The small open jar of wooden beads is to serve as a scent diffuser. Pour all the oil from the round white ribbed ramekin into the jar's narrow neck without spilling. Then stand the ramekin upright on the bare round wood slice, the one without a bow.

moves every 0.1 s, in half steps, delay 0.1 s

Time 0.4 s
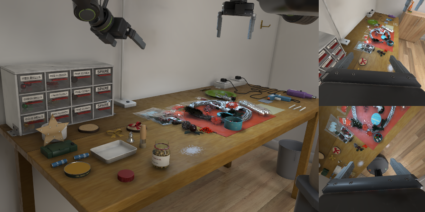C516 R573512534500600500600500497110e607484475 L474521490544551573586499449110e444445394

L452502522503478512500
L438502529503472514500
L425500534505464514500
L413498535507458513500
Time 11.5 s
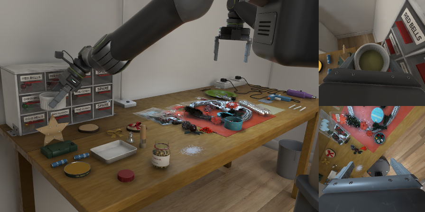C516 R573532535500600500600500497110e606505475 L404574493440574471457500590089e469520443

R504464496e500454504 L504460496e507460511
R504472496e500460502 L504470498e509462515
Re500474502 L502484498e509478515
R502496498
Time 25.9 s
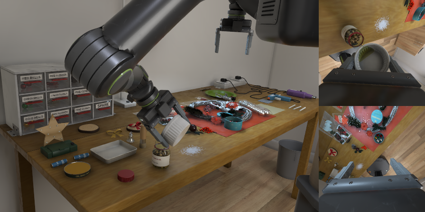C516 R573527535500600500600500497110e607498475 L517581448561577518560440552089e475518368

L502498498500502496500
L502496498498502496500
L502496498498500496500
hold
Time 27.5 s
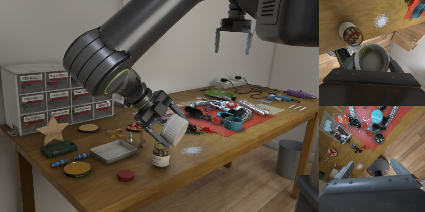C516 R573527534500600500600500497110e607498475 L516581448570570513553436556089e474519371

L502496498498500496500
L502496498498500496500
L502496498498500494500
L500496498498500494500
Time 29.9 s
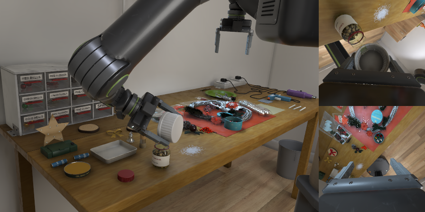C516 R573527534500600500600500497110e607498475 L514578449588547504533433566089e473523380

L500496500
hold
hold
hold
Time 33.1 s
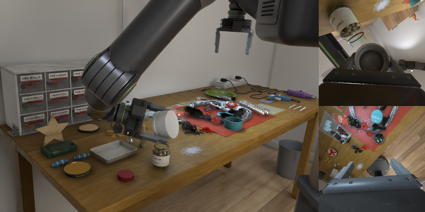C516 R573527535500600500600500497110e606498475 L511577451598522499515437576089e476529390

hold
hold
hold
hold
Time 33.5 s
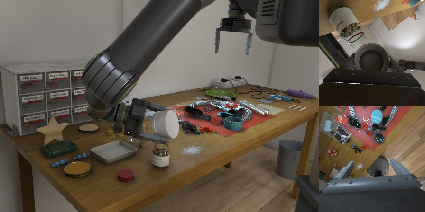C516 R573527535500600500600500497110e607498475 L511577451598522499515437576089e476529390

hold
hold
hold
hold
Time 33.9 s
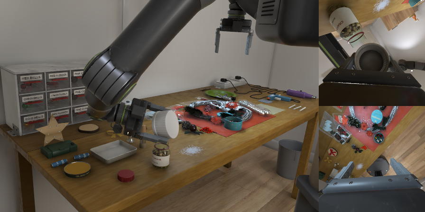C516 R573527535500600500600500497110e607498475 L511577451598522499515437576089e476529390

hold
hold
hold
hold
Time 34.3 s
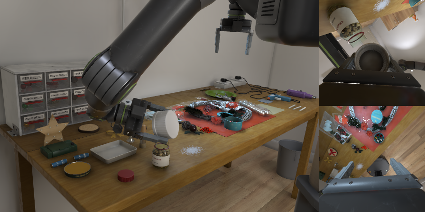C516 R573527535500600500600500497110e607498475 L511577451598522499515437576089e476529390

hold
hold
hold
hold
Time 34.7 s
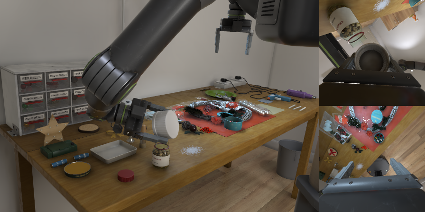C516 R573527535500600500600500497110e607498475 L511577451598522499515437576089e476529390

hold
hold
hold
hold
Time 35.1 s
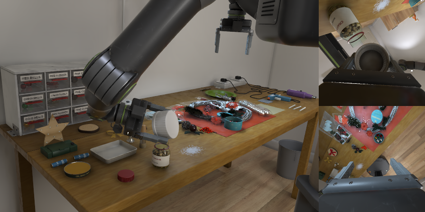C516 R573527535500600500600500497110e607498475 L511577451598522499515437576089e476529390

hold
hold
hold
hold
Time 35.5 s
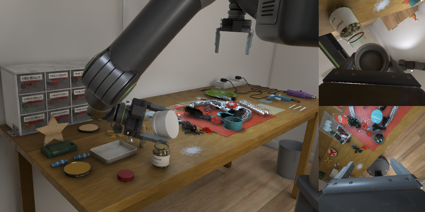C516 R573527535500600500600500497110e607498475 L511577451598522499515437576089e476529390

hold
hold
hold
hold
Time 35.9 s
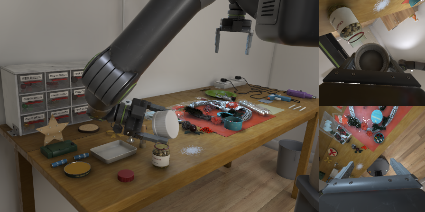C516 R573527535500600500600500497110e607498475 L511577451598522499515437576089e476529390

hold
hold
hold
hold
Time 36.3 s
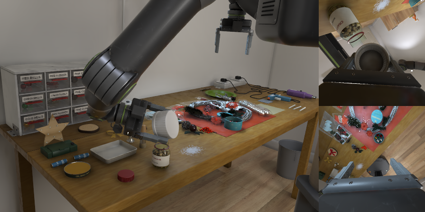C516 R573527535500600500600500497110e607498475 L511577451598522499515437576089e476529390

hold
L504496498502500504500
L506496496505500508500
L506494496507498513500
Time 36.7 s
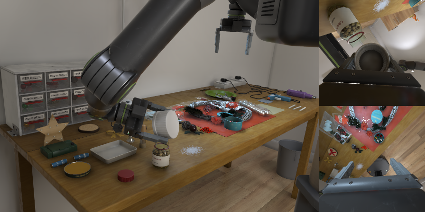C516 R573527535500600500600500497110e607498475 L512577451597525499517436575089e475528389

L508494495510496519500
L509496493512496525500
L510496495514494529500
L512494495517494531500
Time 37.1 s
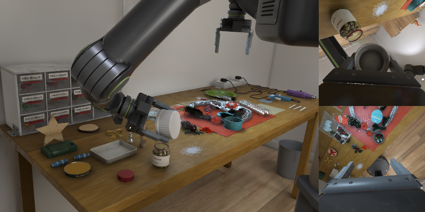C516 R573527534500600500600500497110e607498475 L513576450591542505527434570089e472522381

L512494495517494533500
L510496495517494533500
L510498495515494533500
L510496497515494533500
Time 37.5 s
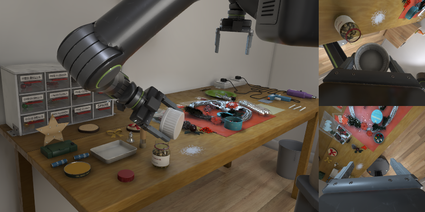C516 R573527534500600500600500497110e607498475 L515576449577563515541435563089e470516372

L508492499515494533500
L502480502513494533500
L497466506513494533500
L487462515513494533500
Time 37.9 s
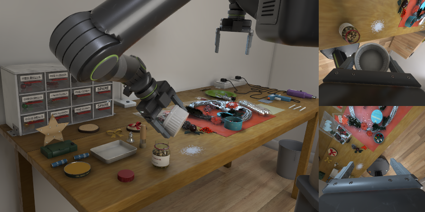C516 R573527534500600500600500497110e607498475 L516572450557578525555441559089e468510367

L478464524513492533500
L467474533513492533500
L457486540513492535500
L450498544511492535500
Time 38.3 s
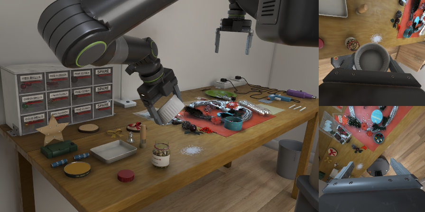C516 R573527535500600500600500497110e607498475 L508567458534587536566451557089e465507370

L446506549511492535500
L438510551511492535500
L432510556509492535500
L427512562509492535500
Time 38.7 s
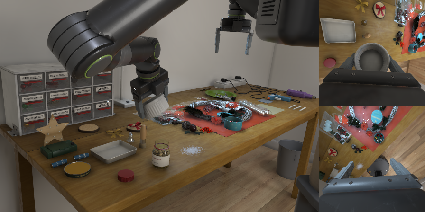C516 R573527534500600500600500497110e607498475 L494569470508589544573465558089e467514376

L421512565509492535500
L417510567507492534500
L414508570507494532500
L413508568505494530500
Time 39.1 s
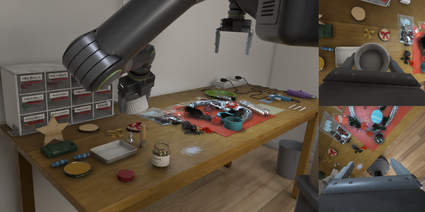C516 R573527535500600500600500497110e607498475 L476571485483585549577480561089e469521387

L413506568504494526500
L415504567504496522500
L415502567504496520500
L415502567504496518500
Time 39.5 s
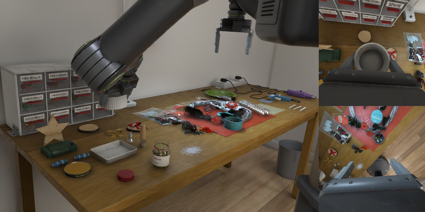C516 R573527535500600500600500497110e606499475 L456573501467580551577492563089e469524400

L415502565501496514500
L417510565501498512500
L423524561501498510500
L438550549501498508500
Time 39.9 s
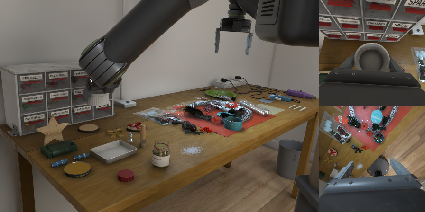C516 R573527535500600500600500497110e606499475 L438576516459576550576498565089e470525416

L457574536
L477588516500500504500
L494588502
L504574496
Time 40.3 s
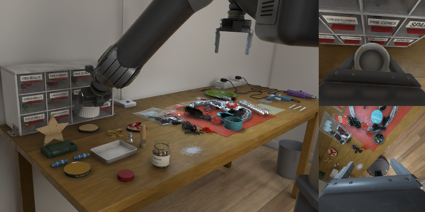C516 R573527535500600500600500497110e606499475 L431595522456574551576500565089e478529428

L504554496
L504532496
L506516496
L504506496
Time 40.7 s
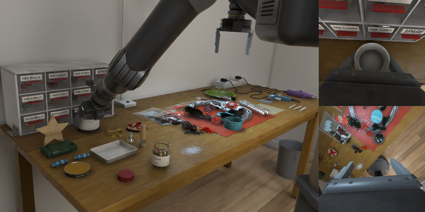C516 R573527535500600500600500497110e606499475 L431603522456574550576500565089e482530432

hold
hold
hold
hold
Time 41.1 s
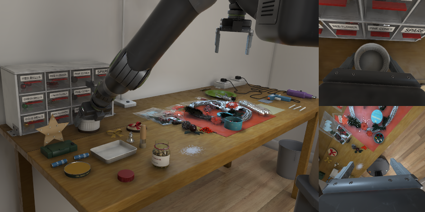C516 R573527535500600500600500497110e606499475 L431604522456575550576500565089e482530433

hold
hold
L502498496500500500519
hold
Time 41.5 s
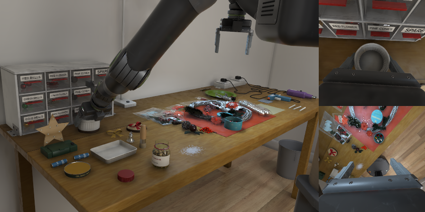C516 R573527535500600500600500497110e606499475 L431604521457575551576500565089e482530433

hold
hold
hold
hold
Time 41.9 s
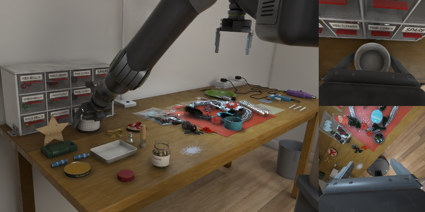C516 R573527535500600500600500497110e606499475 L431604521457575550576500565108e482530433

L506492498
L509486493
L513476485
L516464479
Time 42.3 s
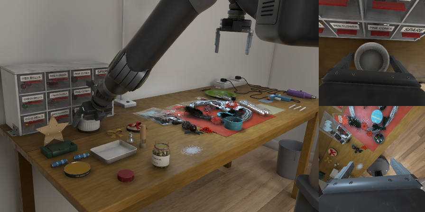C516 R573527535500600500600500497110e606499475 L432602520457575550576500565108e481531429

L526452470
L535438461
L536430457
L538430457
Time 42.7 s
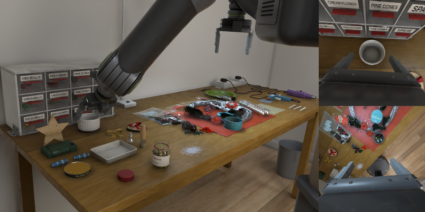C516 R573527534500600500600500497110e606499475 L439589512456575550576500565108e476530414

L535438461
L529448467
L522460478
L515474485
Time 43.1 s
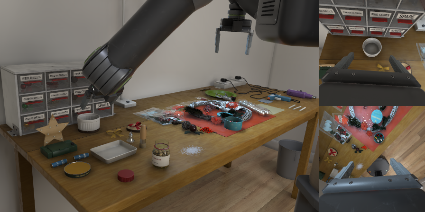C516 R573527534500600500600500497110e606498475 L445578505456575550576500565108e472527404

L507486491
hold
L502496498
hold
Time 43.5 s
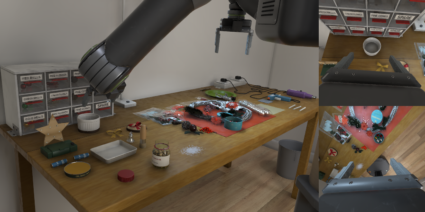C516 R573527535500600500600500497110e606498475 L446576504456575550576500565108e471526403

hold
hold
hold
hold
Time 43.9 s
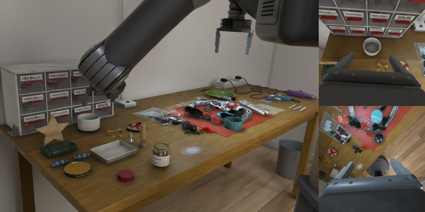C516 R573527535500600500600500497110e606499475 L446576504457575550576500565108e471526403

hold
hold
hold
hold
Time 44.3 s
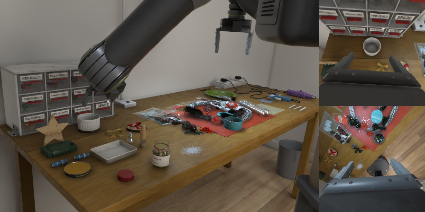C516 R573527535500600500600500497110e606499475 L446576504457575550576500565108e471526403

hold
hold
hold
hold
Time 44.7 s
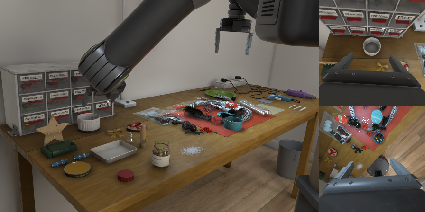C516 R573527535500600500600500497110e606499475 L446576504457575550576500565108e471526403

hold
hold
hold
hold
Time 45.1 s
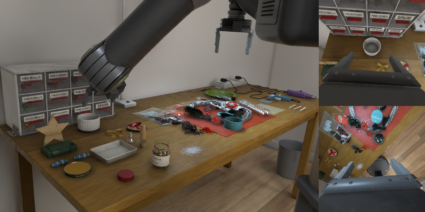C516 R573527535500600500600500497110e606499475 L446576504457575550576500565108e471526403

done
